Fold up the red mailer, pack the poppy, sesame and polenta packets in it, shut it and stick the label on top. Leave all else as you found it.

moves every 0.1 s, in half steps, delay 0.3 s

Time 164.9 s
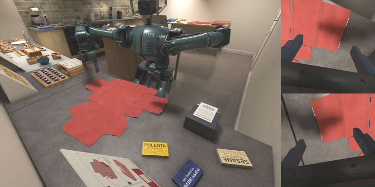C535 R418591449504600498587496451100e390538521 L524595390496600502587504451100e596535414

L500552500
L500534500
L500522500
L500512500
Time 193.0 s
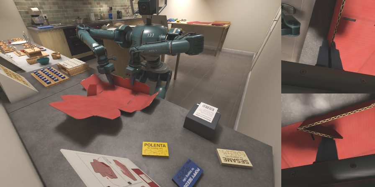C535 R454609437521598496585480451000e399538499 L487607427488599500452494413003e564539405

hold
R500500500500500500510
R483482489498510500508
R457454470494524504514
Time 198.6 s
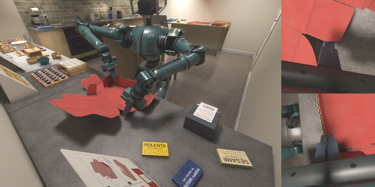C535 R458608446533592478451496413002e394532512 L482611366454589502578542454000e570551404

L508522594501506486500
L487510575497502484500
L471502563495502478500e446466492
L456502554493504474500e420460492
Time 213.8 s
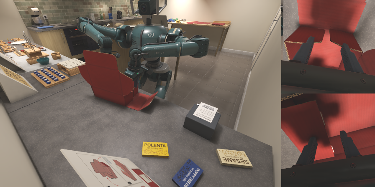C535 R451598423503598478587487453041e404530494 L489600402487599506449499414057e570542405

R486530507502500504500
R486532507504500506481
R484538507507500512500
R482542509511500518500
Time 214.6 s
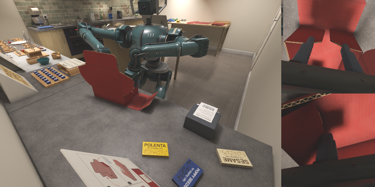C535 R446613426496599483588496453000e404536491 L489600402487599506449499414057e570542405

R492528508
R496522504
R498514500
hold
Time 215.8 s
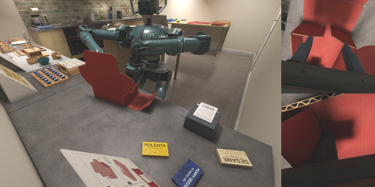C535 R444619429496600494588500453000e404539490 L492592402486599502469497405067e575539406

L539494482500442502503e539492512
L537500480502442502500e535498510
L533506480504442504500e530504509
L531510479504442504500e528504509
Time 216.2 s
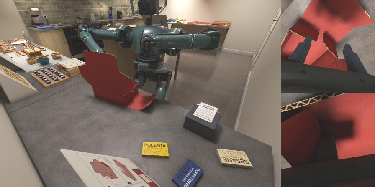C535 R444619429496600494588500453000e404539490 L502589399484598493512495401070e585536409

L531512479506442504500
L531512479506442504500
L533516478506442504500
L531526481506442504500
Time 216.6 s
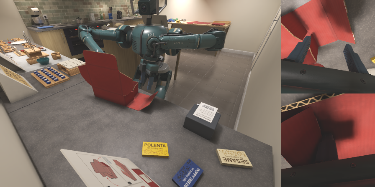C535 R444619429496600494588500453000e404539490 L509590394485598489553499415070e591537411

L527540483504446504500
L515572487504462502500e508520500
L500594498502480502500e492524492
L478568511
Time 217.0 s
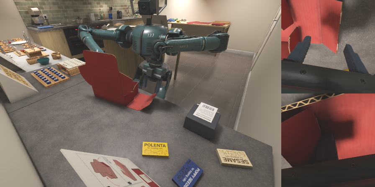C535 R444619429496600494588500453000e404539490 L516596390487598487584504445070e596540412

L463526520500500500487
L461494520
L467482516500500500475
L476488511
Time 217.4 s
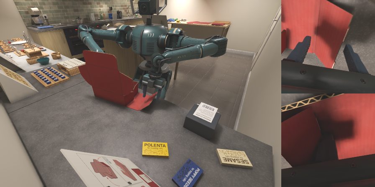C535 R444619429496600494588500453000e404539490 L512609392487598487588505453067e592543410

L488494505500500500478
hold
hold
hold
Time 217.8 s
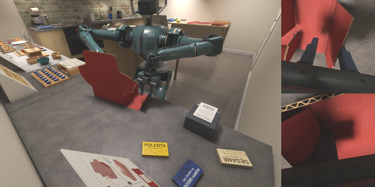C535 R444619429496600494588500453000e404539490 L508606394487598487588505453033e588542409

L500502498500500500485
L502502496
L504504496502500500482
hold
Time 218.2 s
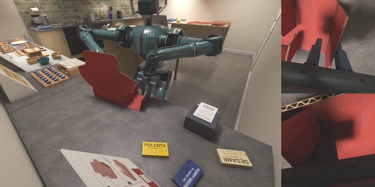C535 R444619429496600494588500453000e404539490 L507606395487598487588505453022e588542409

L500502498500500500500
hold
hold
hold
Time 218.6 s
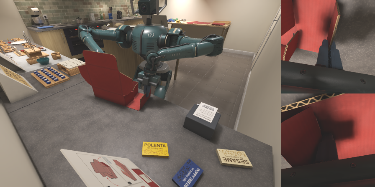C535 R444619429496600494588500453000e404539490 L508606394487598487589505454002e589542409

hold
hold
L500504498
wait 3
L494478500
L488454505
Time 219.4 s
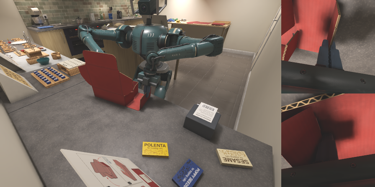C535 R444619429496600494588500453000e404539490 L508607394487598487589506454002e589542409

L480446509
L473450513498504498500e476470499
L467454518498504496500e464466498
R498516500500500498500 L461460520496504494500
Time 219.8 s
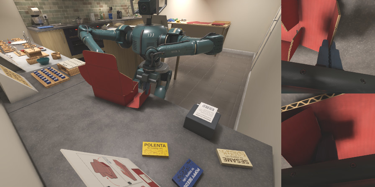C535 R444619429496600494588501453000e404539490 L507599395488598487589504454002e587539409

L457468522494504490500
L453476524493504486500
L451482526491504484500
L451488526491504484500
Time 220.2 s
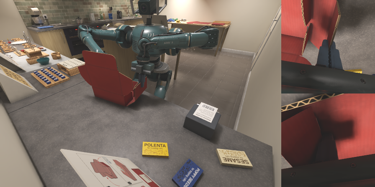C535 R444619429497600494588500453000e404539490 L500590398495598483589496455002e577532408

L449496528489504482500
L451502526489504482500
L465506520487504479500e421482520
L479510513485506475500
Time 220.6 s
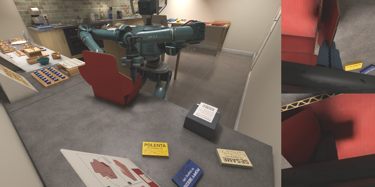C535 R444619429497600494588500453000e404539490 L490586403510597476587480456002e558527409

L484512511485506473500
L484512509485504475513
L484516507491504486500
L482516503498504500523
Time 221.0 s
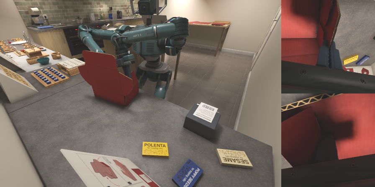C535 R444619429497600494588500453000e404539490 L484586406528590467581459459002e542524414

L482516501502504506500
L480516503504502510521
L476518507513500525500
L472518511522500541511
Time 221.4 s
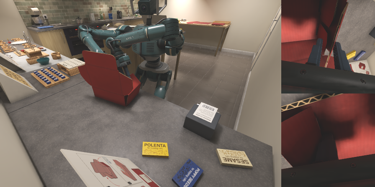C535 R444619429497600494588500453000e404539490 L482589407533587463578453459029e536525416

L476514511526500549500e571522469
L480514509526500549500e579526470
L482524509526500547500e577538472
L482536509524500541490e567548477
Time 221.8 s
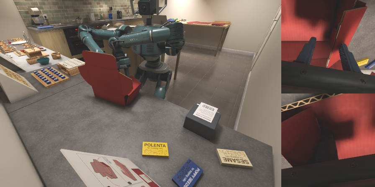C535 R444619429497600494588500453000e404539490 L476593410508597476587481454050e545529411

L490540504515500527500e547544484
L498540500509500514480e526532491
L506538496e512518495
L510534494500500498484
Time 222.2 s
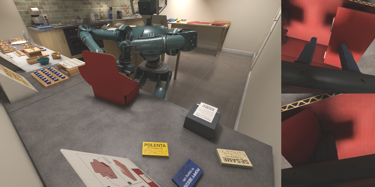C535 R444619429497600494588500453000e404539490 L473599411479597491587514453040e558538406

L512532493
L514532491496500494482
L518530489484498493500
L519528487470498491500
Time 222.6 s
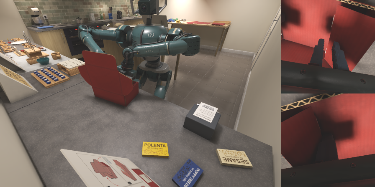C535 R444619429497600494588500453000e404539490 L475605410478597491587515453015e560541405

L525522485458498494500
R496514500 L527514483456500496500
R496504500492500506500 L520506489470500499500
R494492498483502513500 L512502491
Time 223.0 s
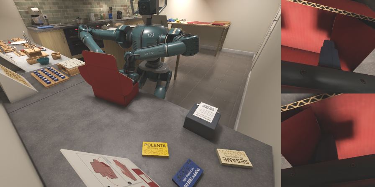C535 R444619429497600494588500453000e404539490 L479611408483595476588504453000e559541405

R492482496475502519500e502466510
R492474494471500521500
R492472496467498524500 L504504498
R490474498465500524500 L504506498
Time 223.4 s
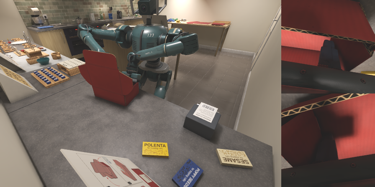C535 R444618428491599486588501453000e404538490 L481611407482589459588496453000e558539406

R484484503477500517500 L510506494
R480494505 L518506491
R476500509 L523506487
R474500511 L525504485
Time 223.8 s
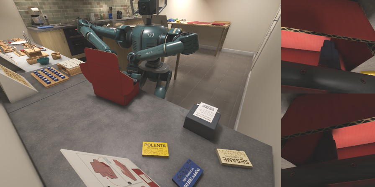C535 R442613428476590464588505454000e405530493 L482612406482589459588496453000e558539406

R476500509 L521504487
hold
hold
hold
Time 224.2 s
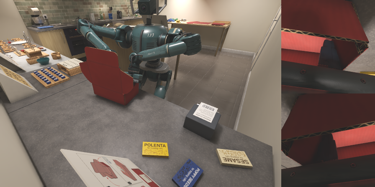C535 R441613429477590463589504454000e403530495 L483612406481589459588497452000e561539405

hold
hold
hold
hold
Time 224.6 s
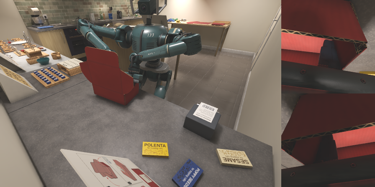C535 R440613429476590464589505454000e403530495 L484612406482589459588496452000e561539405

hold
hold
hold
hold
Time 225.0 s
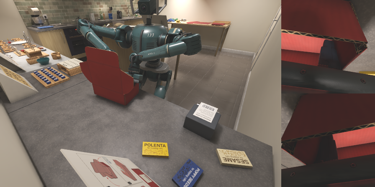C535 R440613429476590464588505454000e403530495 L484612405482589459588496452000e561539405

hold
hold
hold
hold
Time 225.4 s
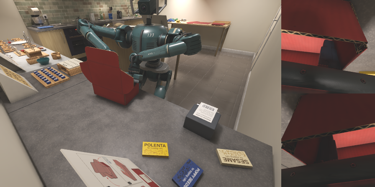C535 R440613429476590464588505454000e403530495 L484612405482589459588496452000e561539405

R486498505
hold
R486502505 L512506491
R488510503 L512514491e504502500
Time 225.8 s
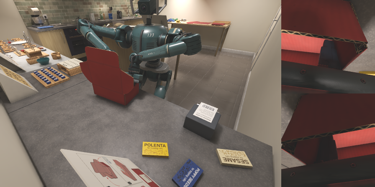C535 R440613429475590464588506454000e403530495 L484612405482589459588496452000e561539405

R488516503 L510520492e500504500
R490520500 L510528494
R492520500 L510532496
R494520500 L512530495
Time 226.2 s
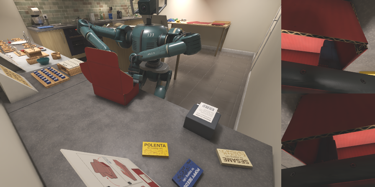C535 R440615429476590464588505454000e403532494 L483613405482589459588495452000e560539406

R494526500 L510530496
R496530500 L508534496
R496532498 L506536496
R498536498498502500500 L504538496
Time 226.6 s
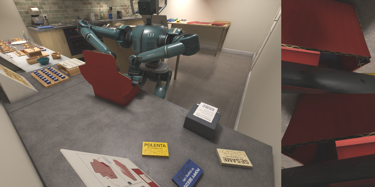C535 R440616429476590464589505454000e403532494 L483615406483589459588495453000e559540405

R500538498 L504540496
hold
hold
hold
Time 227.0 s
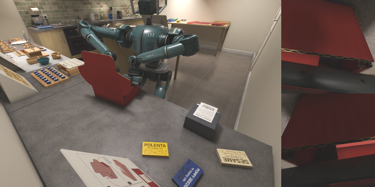C535 R440617429476590464589505454000e403533493 L483616406484590460588495452000e559541405

hold
hold
hold
hold
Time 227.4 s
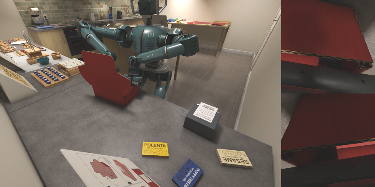C535 R440617429477591465589505454000e403533493 L483616406484591461588494452000e558541405

R500522498494506504500 L500522494496500504500
R504506500494508502500 L496508496496502504500
R510488500496506500500e508486496 L492488498498502504500
R512468497500506498500 L488468499502500502500
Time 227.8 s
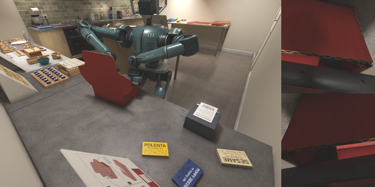C535 R440617429476591466589506454000e403533493 L484616406485591462587494452000e559541405

R510442494506506494500 L488442499510498498500
R506424494513504487500 L490426502518500495500e506464508
R502408496519502483500 L496410502524500493500e512460509
R496402506519500481500 L506404500528500493500e518464509
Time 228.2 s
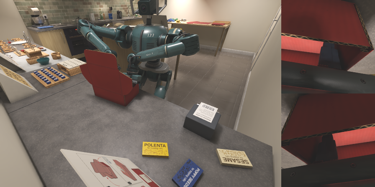C535 R442611429478593470587504451000e404529494 L482610406485593466587496451000e559538406

R480430537513500485500 L544430500520500495500
R461466570 L582466502508500498500
R452486584504500500500 L600484503502498498500
R450488586502500500500 L602486501502498498500
